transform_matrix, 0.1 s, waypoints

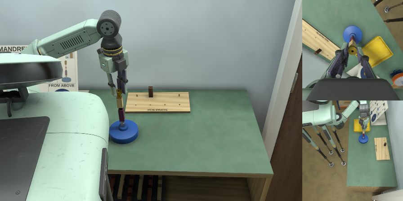R 496 -195 218, 0 0 -100, -61 80 0, 23. Base. Camera -387 -277 830, 80 -3 -61, -7 -100 -4
matrix: -0.796 -0.606 0.004 0.496 -0.606 0.796 -0.002 -0.195 -0.002 -0.004 -1.000 0.218; gripper: 0.023
base: 0.000 0.000 0.000

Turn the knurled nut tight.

matrix: -0.999 0.049 0.000 0.496 0.049 0.999 -0.002 -0.195 -0.001 -0.002 -1.000 0.218; gripper: 0.000
